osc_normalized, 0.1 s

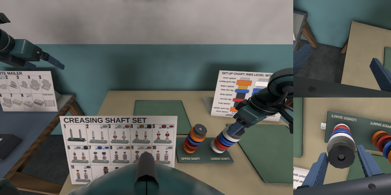R 319 -347 1026, 0 0 -100, -39 92 0, 54. L 502 409 1198, 62 0 -79, 0 -100 0, 110. Base. Head 0 41. Camera 113 0 1368, 75 0 -66, 0 -100 0

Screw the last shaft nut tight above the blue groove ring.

[0.000, 0.000, 0.000, 0.000, 0.000, 0.000, 0.02, 0.000, 0.000, 0.000, 0.000, 0.000, 0.000, -1.00, 0.000, 0.000, 0.000, 0.000, 0.000]
